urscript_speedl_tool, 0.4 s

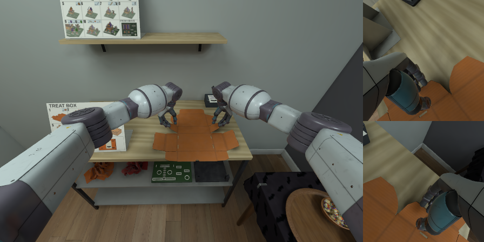R 241 628 727, -39 92 -5, 91 39 14, 27, tips 21 35 154, 30 87 156, 6 78 153. L -65 629 721, 39 92 -3, 91 -39 -10, 26, tips 21 -36 153, 30 -87 155, 6 -78 153. Base. Camera 707, 0 65 76, 100 0 0

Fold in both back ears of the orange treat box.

speedl(in_tool([0.015, -0.105, 0.004, 0.19, 0.00, -0.01]), a=5) # right
rq_move(209) # right
set_thumb([0.000, 0.000, 0.000]) # right
set_index([0.000, -0.009, -0.001]) # right
set_middle([0.000, 0.005, 0.004]) # right
speedl(in_tool([0.013, 0.106, 0.004, -0.19, 0.00, -0.01]), a=5) # left
rq_move(208) # left
set_thumb([0.000, 0.000, 0.000]) # left
set_index([0.001, 0.008, 0.000]) # left
set_middle([0.000, -0.011, 0.004]) # left
set_base([0.000, 0.000, 0.000])
